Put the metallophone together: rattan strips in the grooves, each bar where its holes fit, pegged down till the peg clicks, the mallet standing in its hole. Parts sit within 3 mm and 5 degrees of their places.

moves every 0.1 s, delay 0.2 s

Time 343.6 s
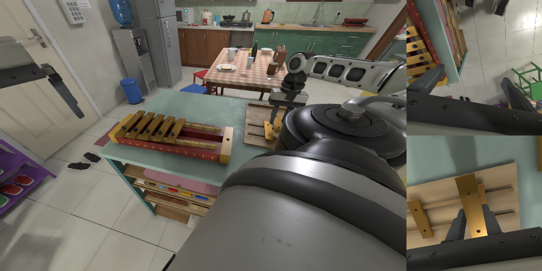C544 R569588354497599487403500525032e602526295 L426542292500600500436500423110e406497224 E449544

R449494500
R449495499500499501500
R448495497
R448494496
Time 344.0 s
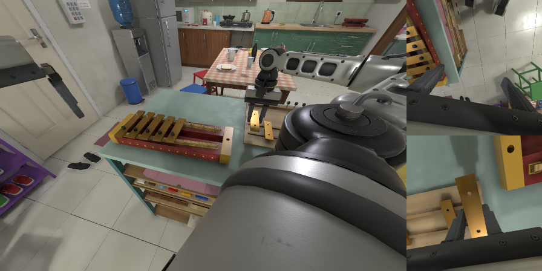C544 R546586354497599487403500525032e597527306 L426542292500600500436500423110e406497224 E449544

R449494495
R449495494
R449495492
R449495491500499500500
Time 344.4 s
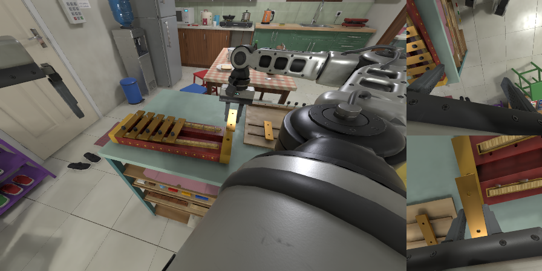C544 R523584352497599486403500524032e588528320 L426542292500600500436500423110e406497224 E449544

R449495490
R450495490
R452498491
R457503492e465502518
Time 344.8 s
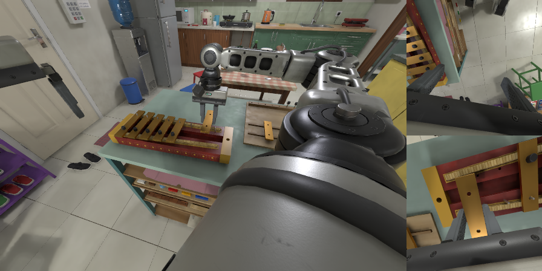C544 R501582348497599486403500523032e573531333 L426542292500600500436500423110e406497224 E449544

R472509495
R486511498
R496508499
hold
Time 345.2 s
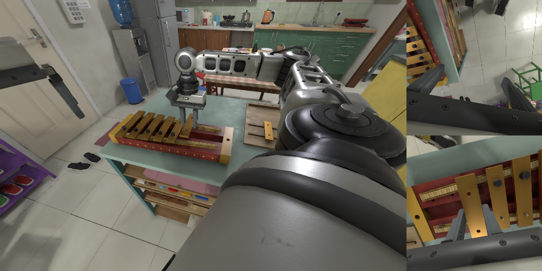C544 R485585345497599486403500523032e558533341 L426542292500600500436500423110e406497224 E449544

hold
hold
R500503500
R500507500
R500510500499499500500
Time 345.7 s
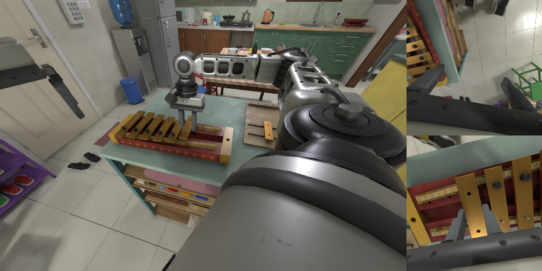C544 R484587345497599486403500523032e557533341 L426542292500600500436500423110e406497224 E449544

R500511500
R500509500
R500507500501500500510
R500504500501500500507
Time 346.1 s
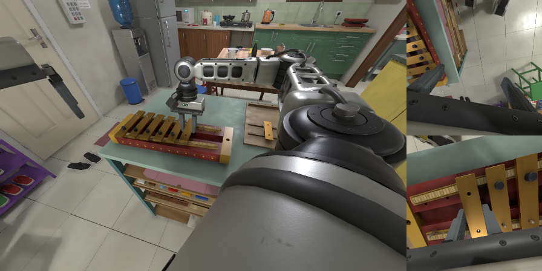C544 R484591345497599486403500522032e557534341 L426542292500600500436500423110e406497224 E449544

hold
hold
hold
hold
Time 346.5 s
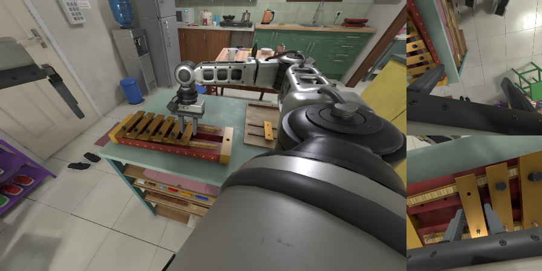C544 R484593346497599486403500522039e557535341 L426542292500600500436500423110e406497224 E449544

R500492500
R502483500
R510479504500501500500
R520479510501502500486
R533487516503502499500
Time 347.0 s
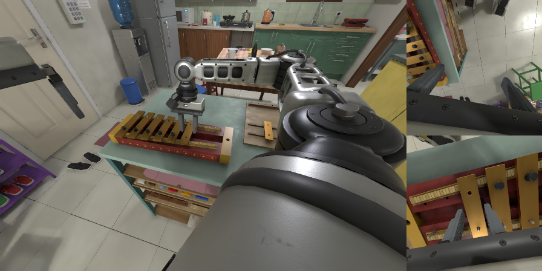C544 R485589345497599486403500522039e557534341 L426542292500600500436500423110e406497224 E449544

R543495521504503499500
R548499522504503499500
R549499523504503499500
R549499523505503498500
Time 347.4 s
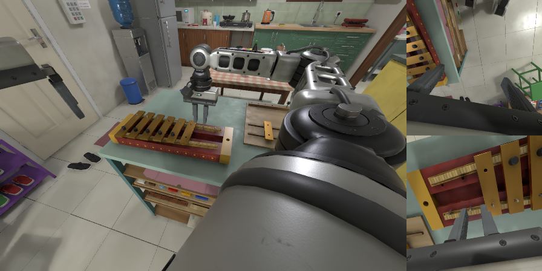C544 R498583352497599490403500526025e569532336 L426542292500600500436500423110e406497224 E449544

R549499523505503498500e526498479
R549499523504503498500e524500479
R549499523504504498500e520500480
R549499523505504498500e517499481
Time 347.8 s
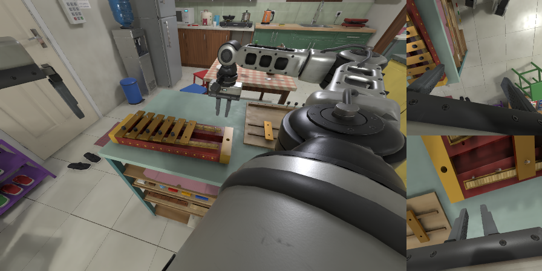C544 R520582362499600497405499530025e582529326 L426542292500600500436500423110e406497224 E449544

R549500523505503498500
R549500523504503498500
R548499523504503498500
R548498523505504498500
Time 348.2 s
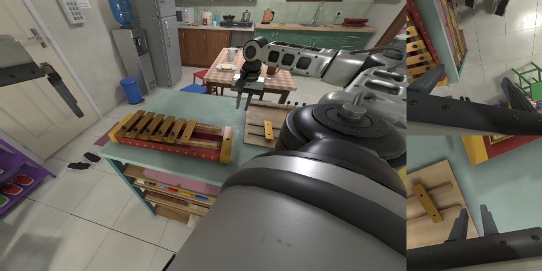C544 R542582372501600504406500535025e590528317 L426541292500600500436500423110e406497224 E449544

R549499523505504498500
R549499523504503498500e504502494
R549499523504503498500e501503499
R549499523504503497500e499500501
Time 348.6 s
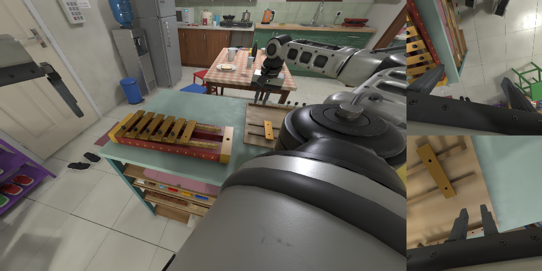C544 R564581383504599510409499540025e593527312 L426541292500600500436500423110e406497224 E449544

R549499523505503497500e498501503
R548498523505504498500
R548499523504504498500
R546503522504503497500
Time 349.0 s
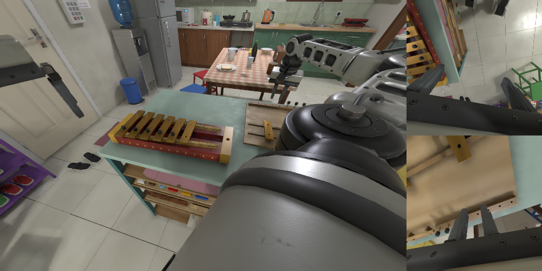C544 R586581392508598516410500544025e593528312 L426541292500600500436500423110e406497224 E449544

R541507520504502497500
R527511514503502498500
R513512508
R504508504
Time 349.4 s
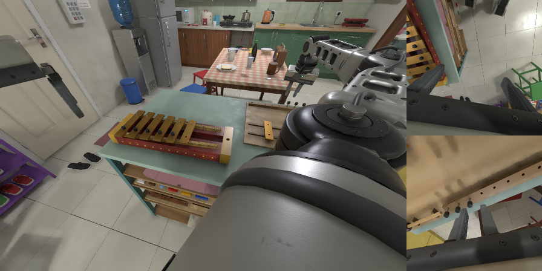C544 R607582401511597521413500549025e588529319 L426542292500600500436500423110e406497224 E449544

hold
hold
R500500500
R500502500
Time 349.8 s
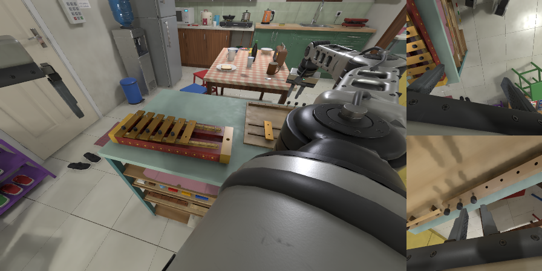C544 R610586404512597522413500550025e586530321 L426541292500600500436500423110e406497224 E449544

R499509499
R499516499
R499518500
R499515500
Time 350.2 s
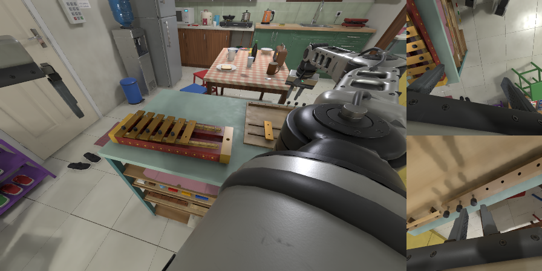C544 R610589403513597522413500550025e586530321 L426541292500600500436500423110e406497224 E449544

R500509500
hold
hold
R499499500501500500475
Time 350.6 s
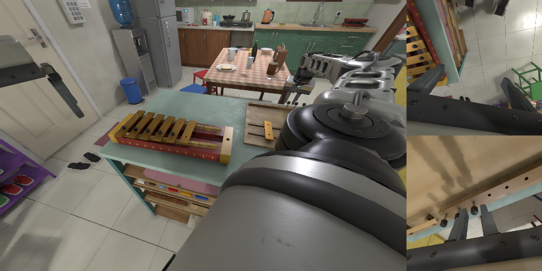C544 R610594403513597522413500550025e586531322 L426541292500600500436500423110e406497224 E449544

hold
R501500500
hold
hold
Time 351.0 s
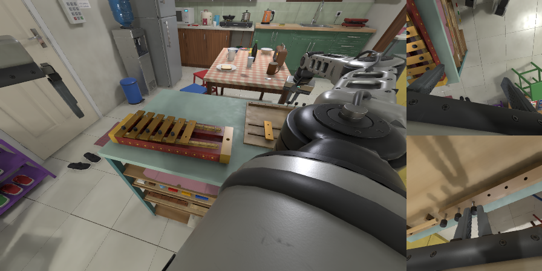C544 R610594403513597523413499550012e586531321 L426541292500600500436500423110e406497224 E449544

hold
R500492500
R499483499
R493477496
R484474492
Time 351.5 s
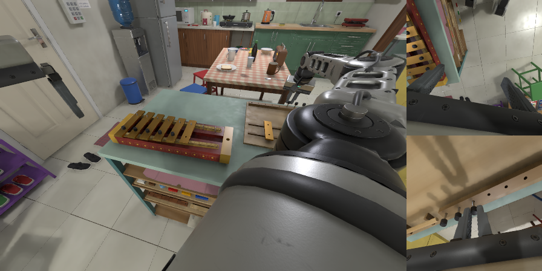C544 R610593404512597523413499550012e586531321 L426542292500600500436500423110e406497224 E449544

R472480485
R461489479e516497480
R455495477499499500500e513501481
R453496476e510500484
